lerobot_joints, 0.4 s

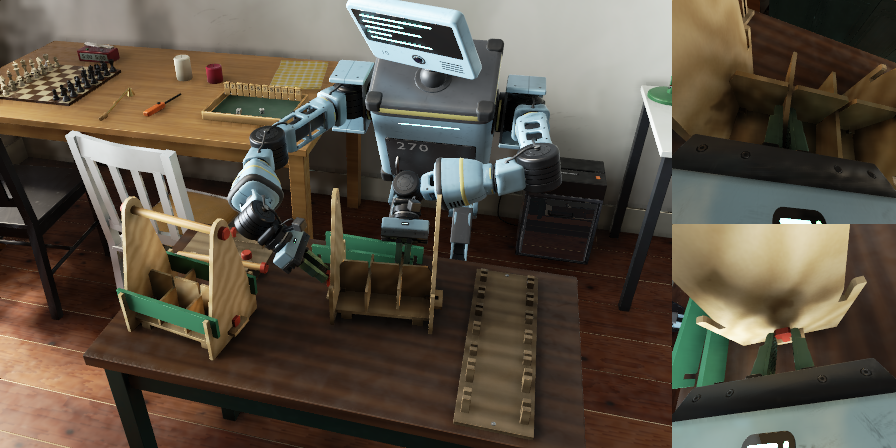R joints 117 31 -89 50 -45 77 -84, 661 -166 74, -8 74 -67, 99 11 0, 21. L joints 127 12 -104 100 -142 85 104, 617 14 85, 80 8 -60, 11 -99 0, 6. Torso joints 315. Base. Camera 1784 204 1010, -79 -24 -56, -27 96 -2
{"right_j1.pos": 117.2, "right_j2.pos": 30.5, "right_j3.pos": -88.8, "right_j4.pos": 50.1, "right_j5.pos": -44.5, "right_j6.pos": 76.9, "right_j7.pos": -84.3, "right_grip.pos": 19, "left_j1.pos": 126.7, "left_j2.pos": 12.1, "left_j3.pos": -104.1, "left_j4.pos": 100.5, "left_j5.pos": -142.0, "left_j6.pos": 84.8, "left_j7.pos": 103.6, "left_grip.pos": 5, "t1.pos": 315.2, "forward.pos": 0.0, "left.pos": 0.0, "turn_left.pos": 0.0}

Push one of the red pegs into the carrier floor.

{"right_j1.pos": 117.2, "right_j2.pos": 30.4, "right_j3.pos": -88.8, "right_j4.pos": 49.8, "right_j5.pos": -44.5, "right_j6.pos": 77.0, "right_j7.pos": -84.4, "right_grip.pos": 0, "left_j1.pos": 124.8, "left_j2.pos": 11.8, "left_j3.pos": -105.0, "left_j4.pos": 99.5, "left_j5.pos": -143.5, "left_j6.pos": 84.1, "left_j7.pos": 104.3, "left_grip.pos": 0, "t1.pos": 315.1, "forward.pos": 0.1, "left.pos": -0.1, "turn_left.pos": 0.0}
